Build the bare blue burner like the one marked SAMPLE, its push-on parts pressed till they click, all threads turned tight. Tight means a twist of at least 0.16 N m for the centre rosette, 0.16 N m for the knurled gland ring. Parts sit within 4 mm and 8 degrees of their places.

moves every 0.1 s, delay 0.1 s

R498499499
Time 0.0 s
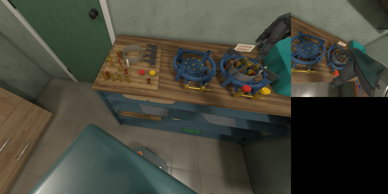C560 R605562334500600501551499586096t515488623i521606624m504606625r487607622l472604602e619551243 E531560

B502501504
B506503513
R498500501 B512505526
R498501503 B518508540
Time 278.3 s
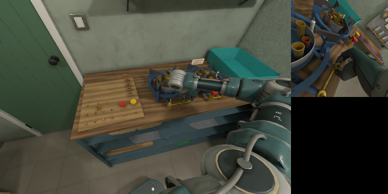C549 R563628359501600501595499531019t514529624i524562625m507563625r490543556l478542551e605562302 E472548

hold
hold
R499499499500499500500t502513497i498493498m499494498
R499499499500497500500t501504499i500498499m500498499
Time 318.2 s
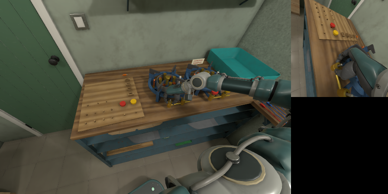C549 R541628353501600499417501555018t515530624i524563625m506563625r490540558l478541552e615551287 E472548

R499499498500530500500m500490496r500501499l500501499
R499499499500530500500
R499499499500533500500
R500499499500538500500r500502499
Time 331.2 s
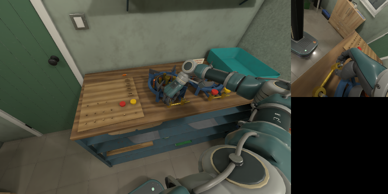C549 R541629353502600499407501463018t514530624i523563625m505563625r491540561l479539556e604564302 E472548

R499499498500552501500r499500497l501501498
R499499499500544500500
R500500499501539500500r500501498l500501498e510487483
R499499499501535500500
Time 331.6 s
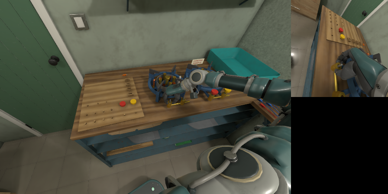C549 R541629353501600499406502534018t514530624i523563625m505563625r490540558l479540553e613553290 E472548

R499499499501531500500
R499500499500529500500t502515495i499492497m501492497r499501499l500501499
R499499498500529500500
R499499498500530500500
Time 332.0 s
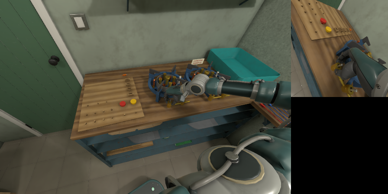C549 R541629353501600499432501573019t514530624i524563625m506564625r490541557l478542552e615550286 E472548

R499500498500532500500t503518495i499491498r500501499l500500499
R499499498500536500500t503520494m499489496
R499499499500541500500t504522493i498489497m499488495r500501499
R499500499500549499500
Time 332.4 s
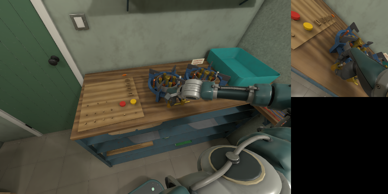C549 R541629353500600499476501597019t514531624i524563625m506564625r490542556l478542551e614552288 E472548

R500500499500554499500
R500500499500556499500
R500499499500555499500e468530537
R500499499500547499500
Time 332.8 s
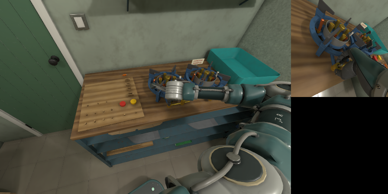C549 R541629353499600501552500585018t515530624i524563625m506564625r490543556l478542551e606563301 E472548

R500499499499535499500
R500499498499520499500
hold
hold
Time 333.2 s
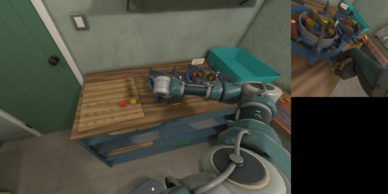C549 R541628353500600501583499555018t514530624i524563625m506563625r490543556l478542551e597571310 E472548

R500498498t503517495i498492497m500492497
R500498499499497499500t501506499i499497499m500497499
R500498499500491499500t499500500i500501500m500501500
R500498498500484500500t499499500m500501500
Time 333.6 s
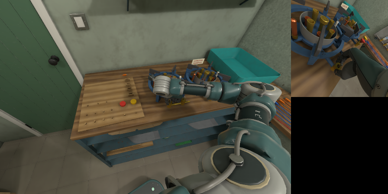C549 R541628353501600500581499558020t515529625i524563625m506564625r490543556l478542551e596571310 E472548

R500498499500473500500t499499500i500502500m500502500
R499499499500461500500t500499500i500502500m500503500
R499499498500452501500t500495499i500505500m500506500r500499502l500499501
R500500498500447501500t500494499i500506500r500497503
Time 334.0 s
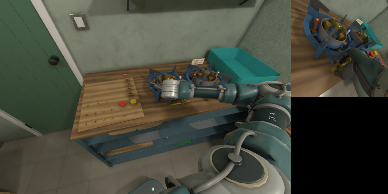C549 R541628353501600500546500589025t515526625i524566625m506567625r490543556l478542551e604565303 E472548

R500500498500447500500t500496500m500504500r500500505l501498505
R499499498500449500500r500499504l501499504
R499499499500455501500r500500506l501499506
R500499499500462502500r500499505e507489485
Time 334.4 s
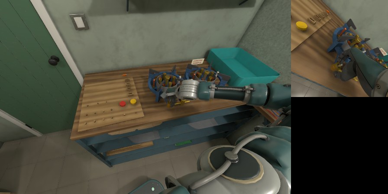C549 R541628353502600499471501596035t515521625i524571625m506571625r490541561l478540555e613553290 E472548

R500499499500466501500l500499504
R499498500501469501500r500500502l500500502
R499500499500471501500
R500500500500471500500
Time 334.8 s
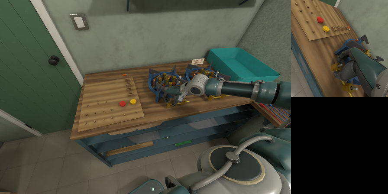C549 R541628353501600500429501570035t515522625i524572625m506572625r490540566l478539559e615550286 E472548

R499500499500470500500
R498499498500468500500
R499499498500462501500
R498499499500455501500
